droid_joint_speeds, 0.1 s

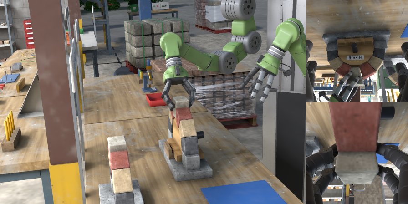R joints 18 -18 74 65 164 126 -5, 551 -228 217, 40 36 -84, -68 73 -1, 44, tips 18 -30 146, 18 30 146, -18 30 146, -18 -30 146. L joints -23 -28 57 110 72 -142 -56, 401 -12 249, 31 -43 -85, 81 59 0, 126, tips 19 74 147, 18 -74 147, -18 -75 147, -18 74 147. Torso joints 809. Base. Camera 1828 535 652, -79 -55 -27, -55 83 -6

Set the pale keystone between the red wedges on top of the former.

[0.00, 0.00, -0.01, 0.00, 0.00, -0.01, 0.00, 0.77, 0.000, -0.065, 0.020, 0.000, 0.095, 0.035, 0.000, 0.090, 0.035, 0.000, -0.090, 0.035, -0.04, 0.04, -0.03, -0.02, -0.04, 0.03, 0.00, 0.02, 0.000, -0.045, 0.000, 0.000, 0.045, 0.000, 0.000, 0.045, 0.000, 0.000, -0.040, 0.000, 0.000, 0.000, 0.000, 0.00]
